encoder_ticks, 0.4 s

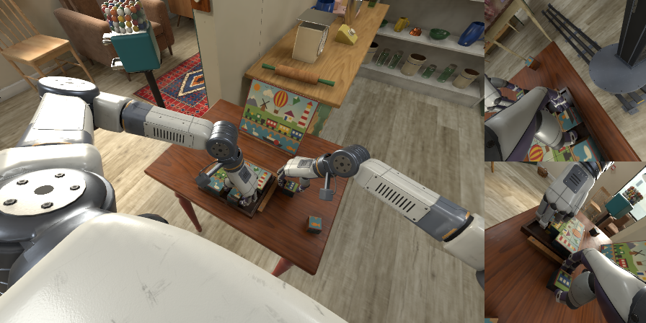R joints 64 19 -87 86 84 -49 -32, 478 78 36, 1 0 -100, -4 100 0, 35, tips 15 21 124, 24 71 125, 6 71 125, -10 40 66, -21 40 59. L joints 64 64 -93 126 73 -59 -26, 351 213 47, -1 32 -95, -3 95 32, 47, tips 15 -15 124, 24 -78 126, 6 -78 125, -10 -40 63, -21 -40 55. Torso joints 687. Camera 112 39 629, 50 31 -81, 53 -85 0
2771,2259,1053,3027,2999,1489,1687,35,15,21,124,24,71,125,6,71,125,-10,40,66,-21,40,59,2773,2778,992,3478,2877,1377,1750,47,15,-15,124,24,-78,126,6,-78,125,-10,-40,63,-21,-40,55,687

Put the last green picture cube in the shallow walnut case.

2808,2272,1075,3072,3014,1448,1719,18,16,36,121,23,63,124,6,63,123,-10,40,60,-20,40,55,2778,2806,995,3476,2887,1354,1723,47,15,-15,124,23,-78,126,6,-78,125,-10,-40,66,-21,-40,59,687
